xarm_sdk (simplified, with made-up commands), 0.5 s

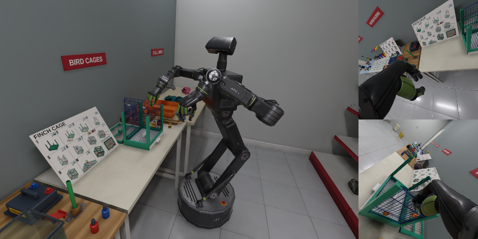R 476 -134 232, 33 10 -94, 55 79 27, 0, tips 14 39 124, 24 50 126, 6 51 124, -10 42 58, -22 41 52. L 374 409 355, -1 1 -100, -100 0 1, 23, tips 15 -28 124, 23 -65 126, 6 -66 125, -10 -40 66, -21 -38 59. Base. Camera 607 1142 691, -24 -88 -41, -97 24 5
right.set_servo_cartesian([475.7, -134.3, 232.2, 163.7, 12.0, 141.8])
right.set_gripper_position(0)
right.move_thumb(13.7, 38.7, 123.8)
right.move_index(23.6, 49.8, 125.6)
right.move_middle(6.1, 51.2, 124.0)
right.move_ring(-10.3, 42.2, 57.6)
right.move_little(-21.6, 41.4, 52.2)
left.set_servo_cartesian([374.0, 409.0, 354.9, 179.5, 0.3, -90.2])
left.set_gripper_position(200)
left.move_thumb(15.3, -27.8, 124.3)
left.move_index(23.5, -65.2, 125.7)
left.move_middle(6.1, -65.6, 125.1)
left.move_ring(-9.9, -40.2, 65.7)
left.move_little(-21.1, -38.5, 59.1)
base.move(0.0, 0.0, 0.0)

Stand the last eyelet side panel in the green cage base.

right.set_servo_cartesian([475.7, -134.2, 231.6, 163.7, 12.0, 141.8])
right.set_gripper_position(132)
right.move_thumb(14.9, 32.2, 123.8)
right.move_index(23.6, 62.3, 125.0)
right.move_middle(6.0, 60.8, 124.4)
right.move_ring(-10.2, 41.1, 63.8)
right.move_little(-21.2, 39.6, 57.3)
left.set_servo_cartesian([374.2, 408.9, 354.8, 179.5, 0.4, -90.2])
left.move_thumb(15.4, -27.9, 124.3)
left.move_middle(6.0, -66.3, 125.2)
left.move_ring(-9.9, -40.2, 65.9)
left.move_little(-20.9, -38.5, 59.1)
